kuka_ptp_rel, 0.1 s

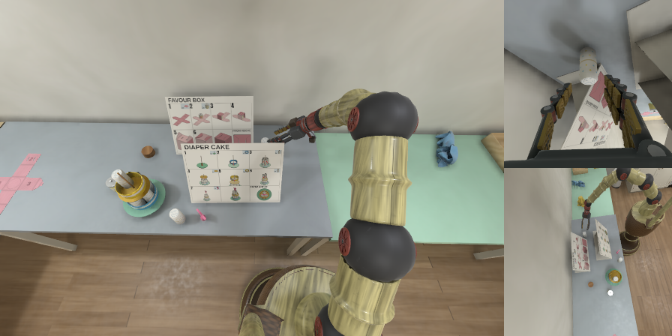R joints -12 42 12 84 -118 -46 60, 698 322 1000, 6 66 -75, -100 8 0, 61. Torso joints 301. Base. Camera 45 217 1777, 49 17 -85, 33 -94 0

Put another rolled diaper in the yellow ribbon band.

PTP_REL {A1 -0.44, A2 0.74, A3 0.18, A4 -0.49, A5 0.55, A6 0.46, A7 -0.32}
